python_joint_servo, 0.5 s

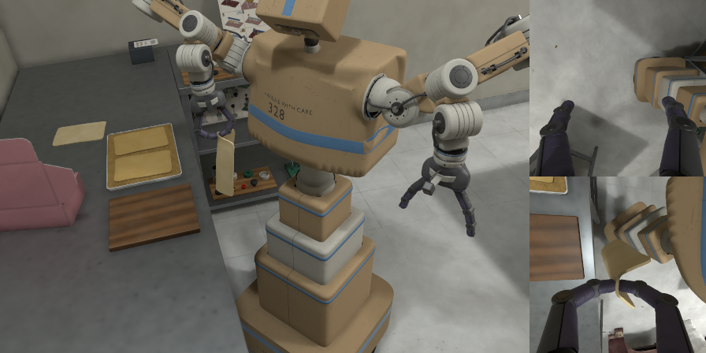R joints 141 22 -105 121 -61 46 53, 267 -132 229, -11 8 -99, -80 58 14, 0, tips 0 -9 131, 0 7 132. L joints 19 132 -4 132 -71 40 -140, 213 459 216, 0 0 -100, 0 -100 0, 126, tips 0 75 146, 0 -74 147. Torso joints 450. Base. Camera 990 687 904, -59 -54 -60, -64 77 -6
right.servo_j([2.463, 0.392, -1.827, 2.118, -1.060, 0.804, 0.918])
right.gripper.move(0.000)
right.move_thumb(0.000, -0.009, 0.131)
right.move_index(0.000, 0.007, 0.132)
left.servo_j([0.331, 2.312, -0.073, 2.298, -1.238, 0.697, -2.436])
left.gripper.move(0.126)
left.move_thumb(0.000, 0.075, 0.146)
left.move_index(0.000, -0.074, 0.147)
torso.move(0.450)
base.move(0.000, 0.000, 0.000)

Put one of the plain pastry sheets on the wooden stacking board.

right.servo_j([2.273, 0.401, -1.925, 2.182, -1.031, 0.548, 0.877])
right.move_thumb(0.000, -0.001, 0.126)
right.move_index(0.000, -0.006, 0.124)
